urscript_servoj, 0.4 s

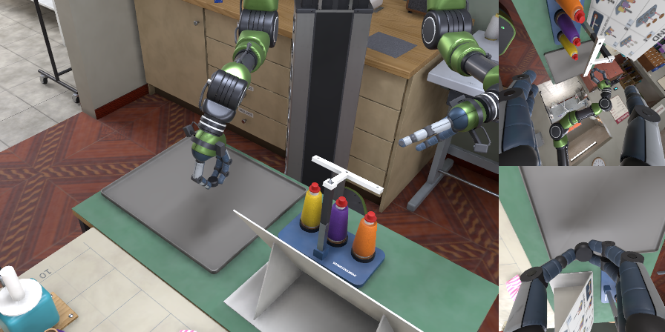R joints 12 12 85 -19 -64 -148, 581 -359 986, -3 2 -100, -76 65 4, 16, tips 0 -16 144, 12 18 146, -12 16 146. L joints 9 21 76 80 -76 136, 626 89 1140, -7 -78 -62, 70 -48 53, 126, tips 0 75 145, 12 -74 147, -12 -74 147. Torso joints 826. Base. Camera 1504 -257 1787, -77 -1 -63, -1 100 0
servoj([0.2110, 0.2139, 1.4765, -0.3323, -1.1090, -2.5902]) # right
rq_move(223) # right
set_thumb([0.000, -0.016, 0.144]) # right
set_index([0.012, 0.018, 0.146]) # right
set_middle([-0.012, 0.016, 0.146]) # right
servoj([0.1506, 0.3717, 1.3351, 1.3988, -1.3338, 2.3731]) # left
rq_move(0) # left
set_thumb([0.000, 0.075, 0.145]) # left
set_index([0.012, -0.074, 0.147]) # left
set_middle([-0.012, -0.074, 0.147]) # left
set_torso([0.826])
set_base([0.000, 0.000, 0.0000])

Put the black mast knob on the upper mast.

servoj([-0.0068, 0.3074, 1.5377, -0.2505, -1.2378, -2.7333]) # right
rq_move(253) # right
set_thumb([0.000, 0.011, 0.130]) # right
set_index([0.012, -0.007, 0.135]) # right
set_middle([-0.012, -0.006, 0.136]) # right
servoj([0.1509, 0.3710, 1.3360, 1.3991, -1.3337, 2.3732]) # left
set_base([0.000, 0.000, -0.0001])
